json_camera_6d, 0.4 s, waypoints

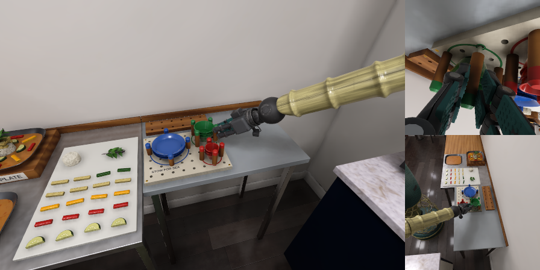R 74 -19 776, -65 26 71, -51 54 -67, 19. Base. Head -4 39. Camera 551, 0 -78 -63
{"arm": {"position": [0.074, -0.019, 0.776], "rotation": [0.560, 0.799, 0.221, -0.512, 0.542, -0.666], "gripper": 0.019}, "base": [0.000, 0.000, 0.000], "head": [-0.070, 0.681]}

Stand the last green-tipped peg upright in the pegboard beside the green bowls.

{"arm": {"position": [0.074, -0.010, 0.782], "rotation": [0.559, 0.799, 0.221, -0.512, 0.543, -0.666], "gripper": 0.000}, "base": [0.000, 0.000, 0.000], "head": [-0.071, 0.681]}
